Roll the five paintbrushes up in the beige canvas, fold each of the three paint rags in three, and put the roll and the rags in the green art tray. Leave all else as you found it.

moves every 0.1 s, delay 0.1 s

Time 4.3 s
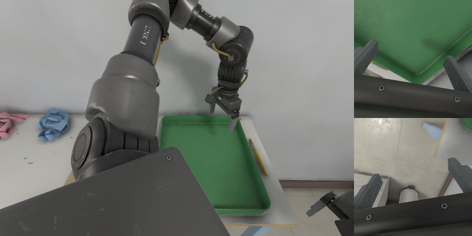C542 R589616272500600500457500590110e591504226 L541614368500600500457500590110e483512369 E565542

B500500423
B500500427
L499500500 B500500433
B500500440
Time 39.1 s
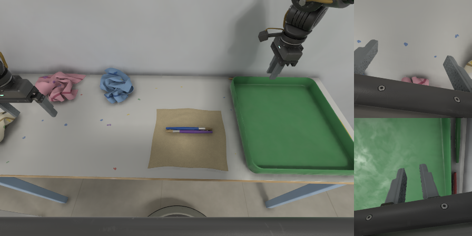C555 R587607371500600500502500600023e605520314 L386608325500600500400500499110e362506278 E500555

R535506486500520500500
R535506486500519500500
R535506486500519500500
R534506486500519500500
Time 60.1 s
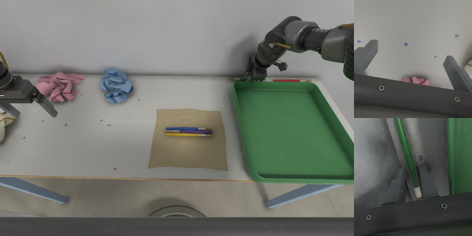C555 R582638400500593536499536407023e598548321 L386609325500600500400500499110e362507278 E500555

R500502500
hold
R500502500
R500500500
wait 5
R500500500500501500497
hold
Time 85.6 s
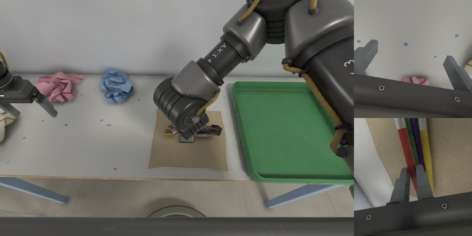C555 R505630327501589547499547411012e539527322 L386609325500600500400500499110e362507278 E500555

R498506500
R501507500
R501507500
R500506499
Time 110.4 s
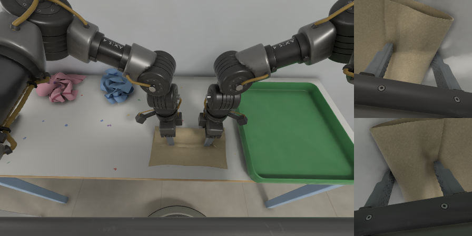C555 R526640324492600500499499400064e583538325 L494640325509600499501501600064e436538326 E500555

R500500501500500500497
L500500501500500500497
R500501500500500500497 L500500501
hold
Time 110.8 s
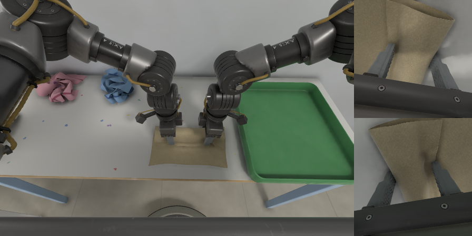C555 R526640324492600500498499400058e583538325 L494640325509600499501501600058e436538326 E500555

hold
R500500500
R500500500500500500497 L500500500500500500497
hold
R500500501500500500497 L500500501500500500497
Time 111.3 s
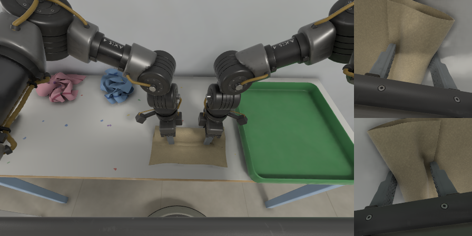C555 R526640324492600499498499400055e583538325 L494640325509600499501501600055e436538326 E500555

hold
hold
hold
R500500500501500500497 L500501500501500500497
hold
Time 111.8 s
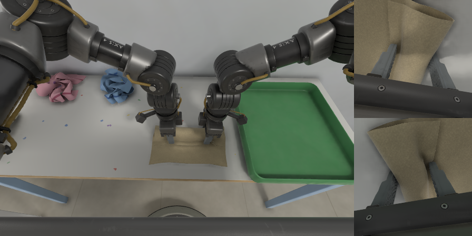C555 R526640325492600499498499400049e583538325 L494640325509600499501501600049e436538326 E500555

R500501501500500500497 L500500500500500500497
R500501501
hold
hold
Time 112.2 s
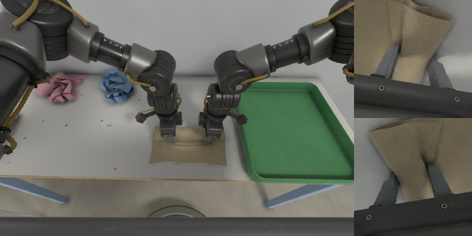C555 R526640325492600499498499400046e583538325 L494640325509600499501501600047e436538326 E500555

R500500500500500500497 L500501500500500500497
L500501501
R500501501500500500497 L500501501500500500497
hold
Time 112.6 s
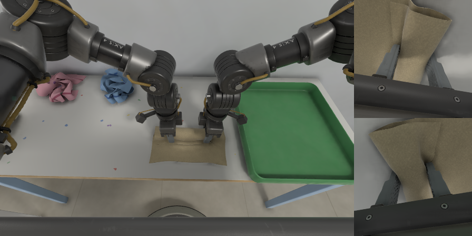C555 R526640325492600499498499400043e583538325 L494640325509600499501501600044e436538326 E500555

hold
hold
R500500500501500500497 L500501501500500500497
R500500501
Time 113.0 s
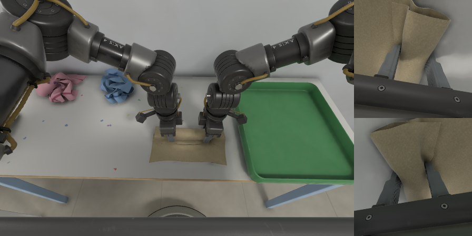C555 R526640325492600499498499400038e583538325 L494640326509600499501501600038e436538326 E500555

R500501501500500500497 L500501501501500500497
hold
hold
hold
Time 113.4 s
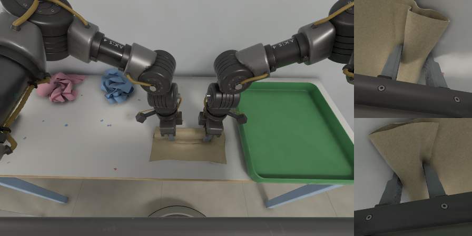C555 R526640325492600499498499400035e583538325 L494640326509600499501501600035e436538326 E500555

R500501500500500500497 L500501501500500500497
R500501501
R500501501501500500497 L500501501500500500497
hold
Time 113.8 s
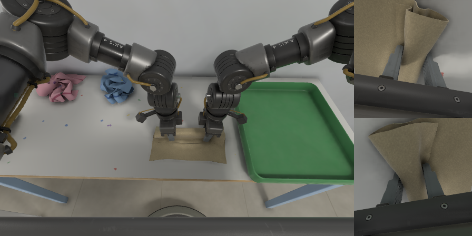C555 R526640325492600499498499400030e583538325 L494640326509600499501501600030e436538326 E500555

hold
hold
hold
hold
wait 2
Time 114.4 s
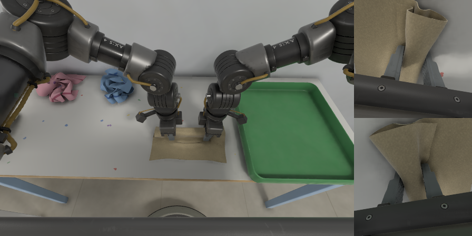C555 R526640325492600500498500400030e583538325 L494640326509600499501501600030e436538326 E500555

hold
hold
R500501500500500500497 L500501501500500500497
L500500501
R500500500
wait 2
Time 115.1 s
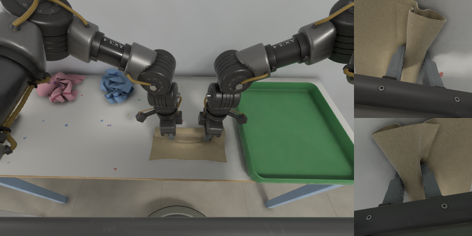C555 R526640325492600500498500400028e583538325 L494640326509600499501501600027e436538326 E500555

R500501500500500500497 L500500500500500500497
hold
hold
hold
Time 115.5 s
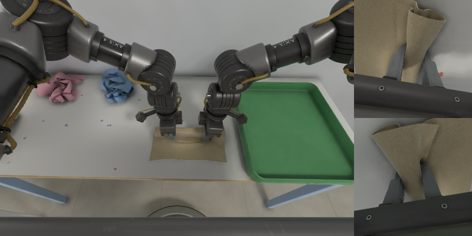C555 R526640325492600500498500400027e584538325 L494640326509600499501501600026e436538326 E500555

R500500500
L500500500
hold
R500500500 L500499500
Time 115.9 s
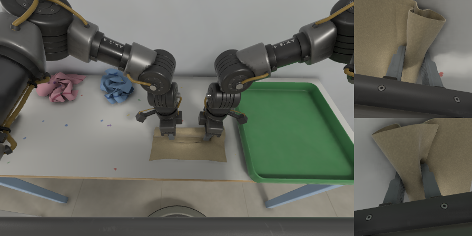C555 R526640325492600500498500400027e584538325 L494640326509600499501501600026e436538326 E500555

hold
hold
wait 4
R500499504504499500500 L500498503504500499500
R500497507508499501500 L501497507508500498500
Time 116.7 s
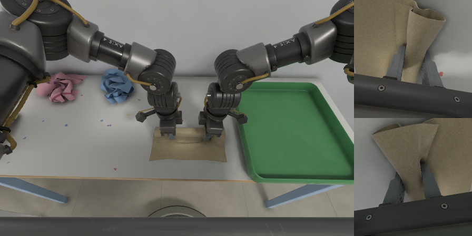C555 R526639325492600500498500400027e584538325 L494640326509600499501501600026e436538326 E500555

R499496509510500501500 L501496509510500498500
R499496508510500502500e500495499 L501496509510500498500
R499496509510500502500 L501496508511501498500
R499496509511499502500 L501496509511501498500
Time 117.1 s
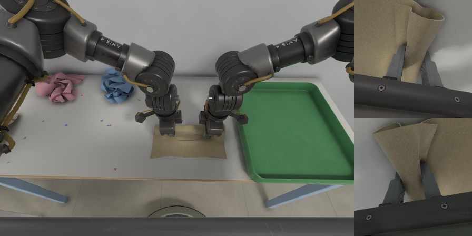C555 R526638329490599513499513401027e584536325 L494638329511599512501488599026e435536326 E500555

R499496512511499501500 L501496511511501498500
R499496514512499501500 L502496515512500498500e504495499
R499496516512500501500 L501497517512500498500
R500497517513500502497 L501497517512501498497
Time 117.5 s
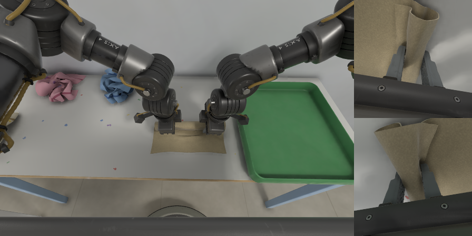C555 R525636333488596526499526403025e584535325 L494636333513596525502474597024e436535326 E500555

R501496517513499502500 L500496516512501498500
R501496516512499501500 L500496516513501498497
R500496516512499501497 L500496516513500498500
R500496517513500501500 L501496516513500498497
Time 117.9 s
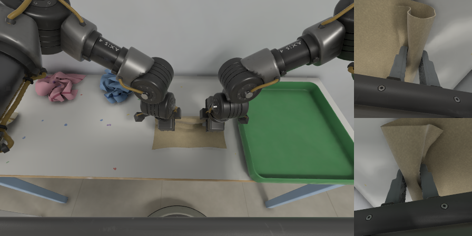C555 R525634339486590541499541409022e584536324 L495635340516590540502459591019e436534326 E500555

R500496517513500501497 L501496516512501498500
R501496516512499501500e498504502 L501496516512501499500
R500498510508499501500
R500499504 L500499504
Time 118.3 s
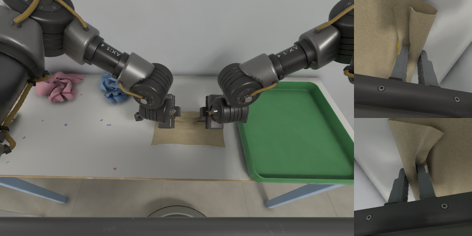C555 R525633346484581557499557418016e584538325 L495633347518581556501443582016e438536326 E500555

hold
hold
hold
R500500500500500500497 L500500500500500500497
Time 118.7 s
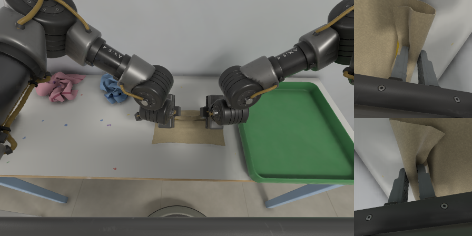C555 R525633347484580558499558419016e584539325 L495633347518580557501442582016e438536326 E500555

R500500500500500500508 L500500500500500500496
hold
R500500500500500500508
hold
